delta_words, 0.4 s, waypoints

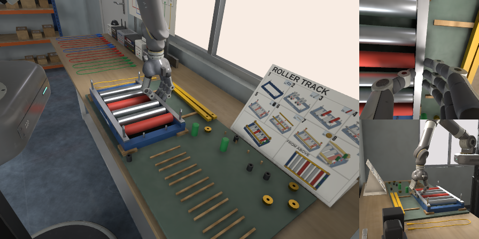R -62 470 826, 3 100 3, 83 -5 55, 14, tips 0 -20 176, 30 18 178, 0 18 178, -30 18 178. Base. Camera 1363, 5 58 81, 100 -8 0

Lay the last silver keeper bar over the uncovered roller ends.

R down 1 open 9t500496500i500504500m500504500r500504500 B500500500
